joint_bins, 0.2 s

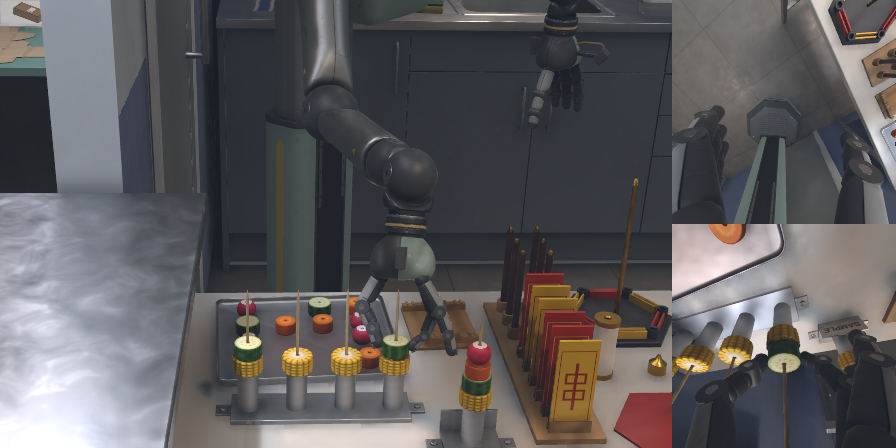R joints 24 28 27 64 3 -76 -64, 554 -712 117, 19 -38 -91, 89 45 0, 32, tips 0 -26 144, 23 79 145, 0 24 146, -23 79 145. L joints 113 -1 -115 93 -63 21 -85, 481 -61 280, 0 0 -100, 0 -100 0, 126, tips 0 76 145, 23 -74 147, 0 -74 147, -23 -74 147. Torso joints 838. Base. Camera 1195 -1807 855, -52 75 -41, 82 57 2

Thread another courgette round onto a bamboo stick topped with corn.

128 128 128 128 128 128 128 38 128 121 130 128 128 128 128 137 131 128 128 128 128 128 128 128 128 128 128 255 128 128 128 128 128 128 128 128 128 128 128 128 128 128 128 128
